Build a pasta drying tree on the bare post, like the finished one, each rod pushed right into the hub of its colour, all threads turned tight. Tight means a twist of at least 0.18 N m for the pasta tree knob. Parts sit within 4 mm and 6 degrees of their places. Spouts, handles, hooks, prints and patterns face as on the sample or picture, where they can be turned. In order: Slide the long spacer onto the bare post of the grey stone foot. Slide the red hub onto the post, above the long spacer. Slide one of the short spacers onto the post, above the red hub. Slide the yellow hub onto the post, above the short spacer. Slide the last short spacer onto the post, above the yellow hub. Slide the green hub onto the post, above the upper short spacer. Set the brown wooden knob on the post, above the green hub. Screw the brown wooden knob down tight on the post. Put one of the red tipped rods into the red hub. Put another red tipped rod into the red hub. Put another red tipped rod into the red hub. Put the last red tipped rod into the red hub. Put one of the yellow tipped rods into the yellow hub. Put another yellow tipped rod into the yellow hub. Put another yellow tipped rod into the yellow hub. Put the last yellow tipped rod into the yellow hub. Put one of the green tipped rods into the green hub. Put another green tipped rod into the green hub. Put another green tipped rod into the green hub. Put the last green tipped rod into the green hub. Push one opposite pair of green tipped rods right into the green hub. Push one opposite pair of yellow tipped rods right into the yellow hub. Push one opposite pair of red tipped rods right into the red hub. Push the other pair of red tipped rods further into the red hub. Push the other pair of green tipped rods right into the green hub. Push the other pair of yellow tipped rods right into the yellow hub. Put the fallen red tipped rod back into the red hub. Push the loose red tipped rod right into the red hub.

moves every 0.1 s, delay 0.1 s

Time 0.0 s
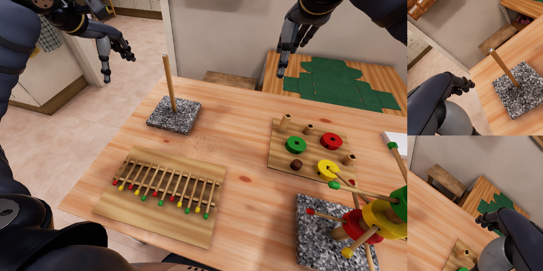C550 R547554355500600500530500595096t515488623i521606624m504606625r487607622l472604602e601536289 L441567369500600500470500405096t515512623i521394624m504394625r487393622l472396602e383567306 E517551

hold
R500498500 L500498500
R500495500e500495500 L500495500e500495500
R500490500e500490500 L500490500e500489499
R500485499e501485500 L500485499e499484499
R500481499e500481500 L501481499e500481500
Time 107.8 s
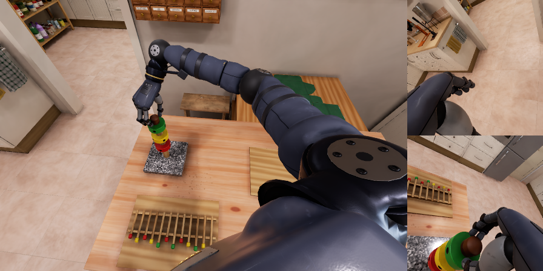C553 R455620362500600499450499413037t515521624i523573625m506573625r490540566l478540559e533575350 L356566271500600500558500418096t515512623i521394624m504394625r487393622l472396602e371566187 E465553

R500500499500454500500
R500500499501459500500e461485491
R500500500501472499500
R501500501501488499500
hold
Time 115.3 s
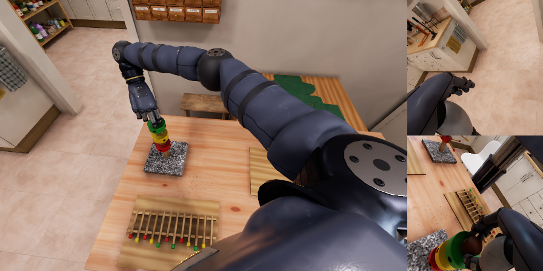C553 R455620362500600501538501407024t515528624i524567625m506567624r490540564l479539558e508561345 L356566271500600500558500418096t515512623i521394624m504394625r487393622l472396602e371566187 E465553

R501500500500547501500t504528490i497483495m500486495r500500497l501501498
R501500500500549501500r500500497l500500498
R501500500499549501500r500500497l500500498e554503510
R500500500499550501500
R500500500500550501500t503528489r500501497l500501498
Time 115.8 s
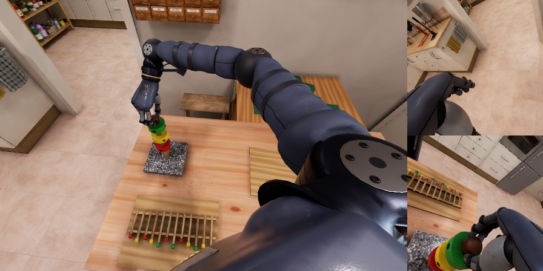C553 R455620362500600501451501413023t515528624i524567625m506566624r490540560l479540554e531564352 L356566271500600500558500418096t515512623i521394624m504394625r487393622l472396602e371566187 E465553

R501500500500549501500e547494501
R500500501500548501500
R500500501500543501500r499501498l500501498
R500500501500537501500
R500500501499535500500
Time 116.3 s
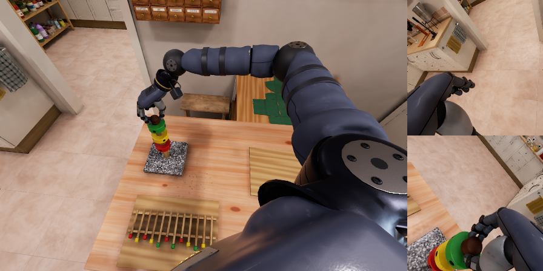C553 R456620362500600501402500481023t515528624i524567625m506566625r490541557l478541552e554560353 L356566271500600500558500418096t515512623i521394624m504394625r487393622l472396602e371566187 E465553

R500500501499534500500r500502499
R500501500500534500500
R500501500500534500500
R500501501500537500500
R500501501500542500500
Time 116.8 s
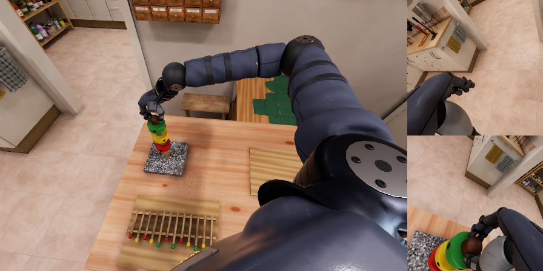C553 R456620362500600500410500544023t515528624i524567625m506566625r490543556l478541551e557557352 L356566271500600500558500418096t515512623i521394624m504394625r487393622l472396602e371566187 E465553

R500500501500546500500
R500501501500548501500
R500501501500549501500e461507501
R500500501500550500500
R500500502500550499500
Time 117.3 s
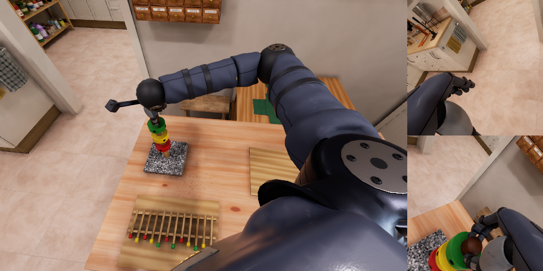C553 R456620362499600500468499595023t515528624i524567625m506566624r490543556l478541551e544562353 L356566271500600500558500418096t515512623i521394624m504394625r487393622l472396602e371566187 E465553

R500501501500550499500e455510493
R500501501500550500500e455493493
R501501501499550500500e457478493
R501501501499550500500e459474491
R501501501499551500500e462473489
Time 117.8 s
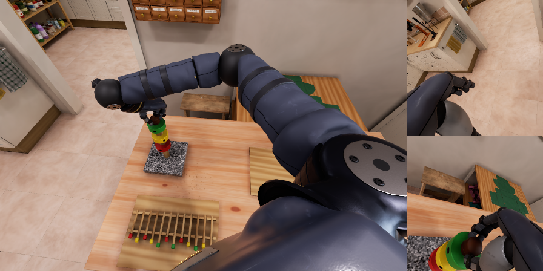C553 R455620362499600501558500582023t514527624i523566625m506565624r490543556l478541551e520561350 L356566271500600500558500418096t515512623i521394624m504394625r487393622l472396602e371566187 E465553

R501501501500547500500e468476489
R501500501500542500500e474483489
R501500501499529500500
R501500501499512501500
hold
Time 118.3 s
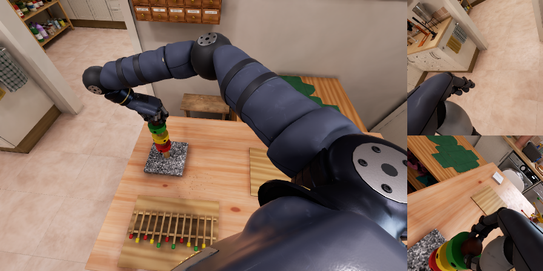C553 R456621362500600501599500515023t514527624i523566625m506566624r490543556l478541551e505552345 L356567271500600500558500418096t515512623i521394624m504394625r487393622l472396602e372566186 E465553

hold
Ri498486496m500488496
Rt502514496i499493498m500494498
R501499500t500499500i500500499m500499500
Rt500498500i500501500m500501500
R501499500500498500500t500498500i500503500m500503500
R501500500500486500500t500498500i500504501m500504500e504491502 Le499500500
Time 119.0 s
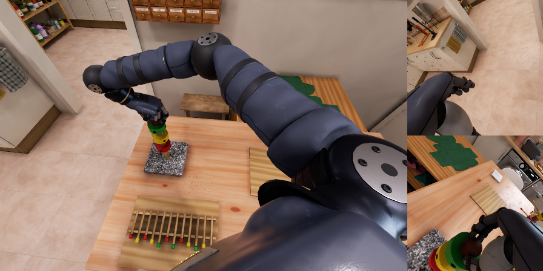C553 R456621362500600501599500515027t514524624i524567625m506566625r490543556l478541551e505552345 L356567271500600500558500418096t515512623i521394624m504394625r487393622l472396602e371566186 E465553

R500501500500472500500t501495500i500505500m500506500r500498502l500499501e508482503
R501500500500462500500m500504500r500499504l500499503e511476504 Le500503503
R501500500500456500500t501498500r500497505l501497504
R501501500500455499500r500499506l501499506
R501500500500455499500l500500504
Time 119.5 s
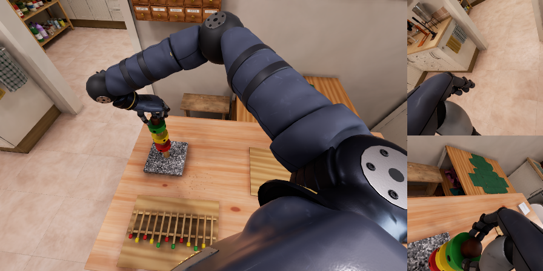C553 R456621362499600501582500557037t514520624i524572625m506572625r490541558l478540553e510543347 L356566271500600500558500418096t515512623i521394624m504394625r487393622l472396602e371566187 E465553

R500499501500455500500t500501500r500500504l500500502
R500500500500455500500l500500502
R500500500500454500500r500500502e536491507
R500500500500454500500
R501499501500455500500r500500501e539493504
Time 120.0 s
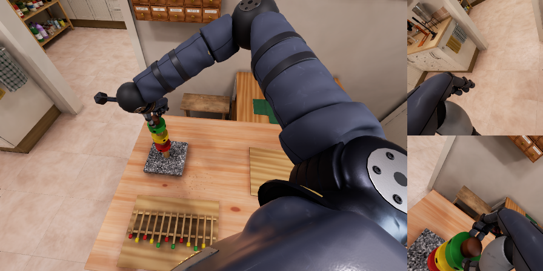C553 R456621362500600500500500600037t515521624i524572625m506572625r490540565l478539559e527537351 L356566271500600500558500418096t515512623i521394624m504394625r487393622l472396602e371566187 E465553

R501500501500455500500
R500500501500455500500e539505502
R500500500500456500500e534509501
R500500501499460500500e527508500
R500500502499466500500e516507500
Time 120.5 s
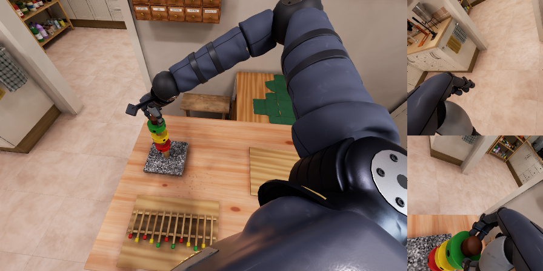C553 R456621362501600501429500571037t515521624i524572625m506572625r490540566l478539559e547537352 L356566271500600500558500418096t515512623i521394624m504394625r487393622l472396602e371566187 E465553

R499499502500480501500
hold
hold
hold
Rt500504500i500497500m501497500
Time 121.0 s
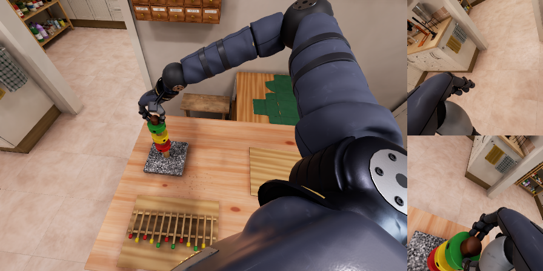C553 R456621362500600501407500537037t515521624i524572625m506572625r490540566l478539559e552539352 L356566271500600500558500418096t515512623i521394624m504394625r487393622l472396602e371566187 E465553

R501500500499500500500t500512500i500489500m501489500
Ri500489500
R500500500500502500500t501506499i500498500m500498500
R501501499500514499500t502517494i498494497m499495496r500500497l501500498
R501501499499528499500t503528489i498489495m499490494
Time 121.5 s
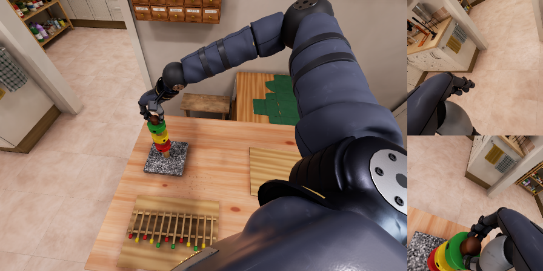C553 R456620362500600500408500538026t515526625i524567626m507566626r490540566l478539559e552539352 L356566271500600500558500418096t515512623i521394624m504394625r487393622l472396602e371566187 E465553

R500500500500539500500t504528489i498486495m499488494r500500497l501501497e484507502
R499499500501544500500t504528489i498483495m499486495r500500497
R499499500501546500500r500500497l500500498e466505501
R499500501500546500500m500487496r500500497l500500498
R499500501500546500500r500500497l500500498e459502497
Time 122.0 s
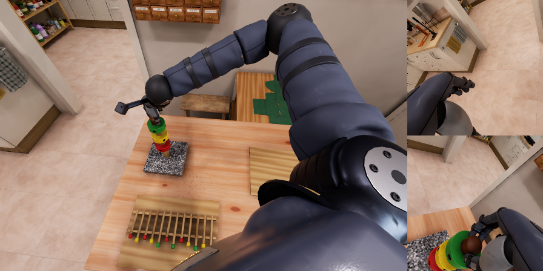C553 R456620362500600500455500589023t515529624i524567625m505565624r490540561l479540555e542542353 L356566271500600500558500418096t515512623i521394624m504394625r487393622l472396602e371566187 E465553

R500500500500546500500
R500500501500546500500t504529489i497485496m500489496r500501497l500501498
R499500501499546499500e462510492
R500500501499547499500
R500500501500547500500i498485495m500489495r499501499l500501499
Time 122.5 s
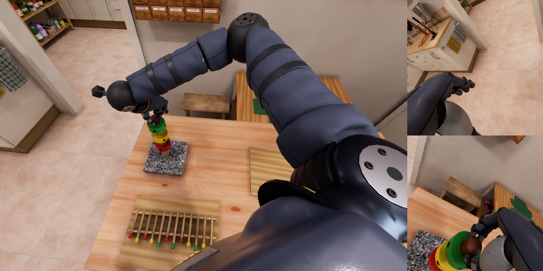C553 R456620362500600500539500592023t514528624i524567625m506565625r490541557l478541552e521546351 L356565271500600500558500418096t515512623i521394624m504394625r487393622l472396602e371566188 E465553

R500500501500546500500e470504489
R500500501499545500500e471493487 Le501498497
R500500501499542500500r500502499l500500499
R501500501500535500500e485506493
R501500501500520500500
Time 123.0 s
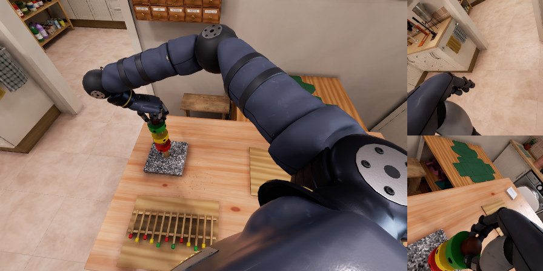C553 R456621362500600500595500532023t513528624i524566625m506565624r490542556l478542551e506550346 L356566271500600500558500418096t515512623i521394624m504394625r487393622l472396602e372566187 E465553

R501500501499507500500
hold
hold
R501499501t505523493i498489497m500492497
Rt502508498i499496499m500497499
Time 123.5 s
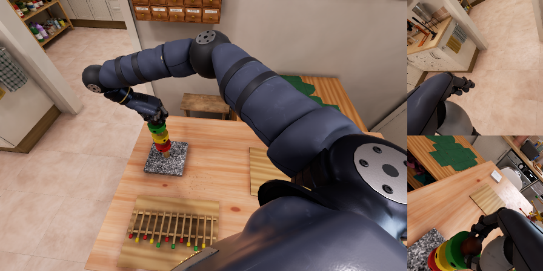C553 R456621362501600500599499515023t513528624i524566625m506565624r490543556l478542551e504551344 L356566271500600500558500418096t515512623i521394624m504394625r487393622l472396602e372566187 E465553

R502498501t500499500i500501500m500501500
R502498502500498501500t500498500i500502500m500502500
R501500502500486501500t500498500i500504500m500504500
R501502501499472500500t500498499i500505500m500505500
R501501500499462500500t501496500m500505500r500498504l501499504e514485506
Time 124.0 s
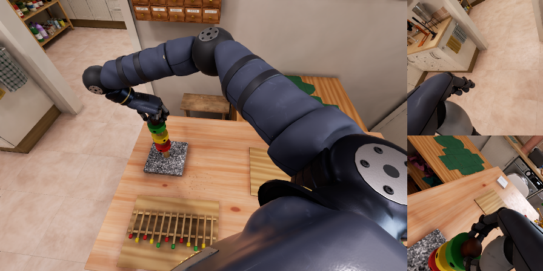C553 R456621362500600500596500529030t513523624i524569625m506568625r490543556l478542551e506550345 L356566271500600500558500418096t515512623i521394624m504394625r487393622l472396602e371566187 E465553

R500500500500456500500t501496500l500499503
R500500500500455500500t502498500r500498507l501498505
R500500499500455500500t501500500m500501501r500500504l500499503e526485508
R500500500500455501500r500500504l500500503
R500500500500455501500r500500502l500500503
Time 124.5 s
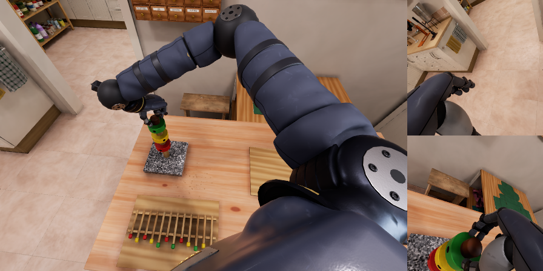C553 R456620362500600500550500587037t515520624i524572625m506572625r490541562l478540556e516541349 L356566271500600500558500418096t515512623i521394624m504394625r487393622l472396602e371566187 E465553

R500500500500455500500r500500502l500500502e536489507
R500499500500454500500r500500502
R501500500500454500500l501500501e539494504
R501500500500455500500r500499501
R500500500499455500500
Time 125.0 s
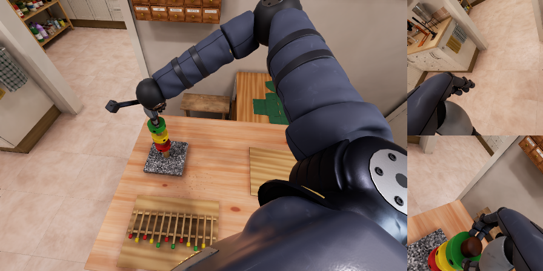C553 R455621362501600500457500590037t515520624i524572625m506573626r490541566l478540559e536537352 L356566271500600500558500418096t515512623i521394624m504394625r487393622l472396602e371566187 E465553

R500500500499456500500l500499501e532504500
R500500501500460501500e526507500
R500500501500466501500e517506500
R500500502500480501500
hold
